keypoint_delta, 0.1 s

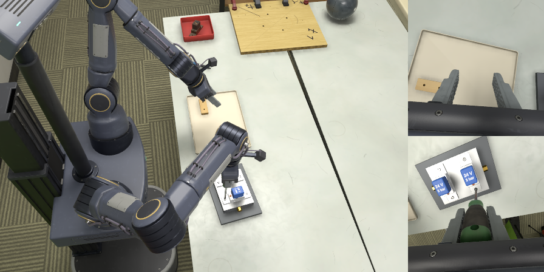R 69 1024 565, 0 100 1, 2 1 -100, 31. L 37 1054 922, 54 84 8, 26 -8 -96, 51. Base. Camera 1220, 0 82 58, 100 0 0

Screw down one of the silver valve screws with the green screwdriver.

R499503500507500469494500531 L500500500 B500500500
